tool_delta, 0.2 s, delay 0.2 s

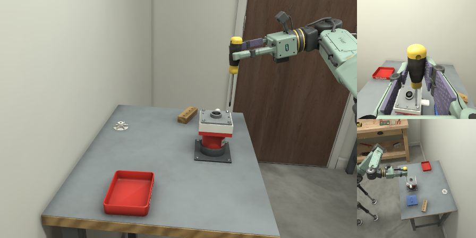R 171 172 797, -97 24 -3, -3 0 100, 32. Base. Camera 473, 2 43 90, 100 -4 0

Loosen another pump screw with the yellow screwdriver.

R503477504441500515468 B500500500
